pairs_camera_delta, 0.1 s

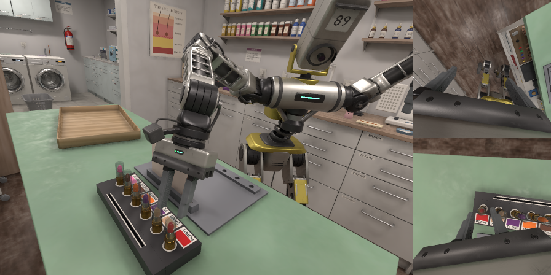R -65 130 396, -25 97 6, -88 -25 41, 36. L 633 -77 602, -9 92 37, -99 -6 -9, 110. Base. Camera 398, 9 -92 -37

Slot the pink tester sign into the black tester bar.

R: position x=+0 y=-41 z=+11 rotation rx=-0.6 ry=-10.2 rz=-3.1 | L: position x=+0 y=+0 z=+0 | base forward=+0 left=+0 turn_left=+0.0
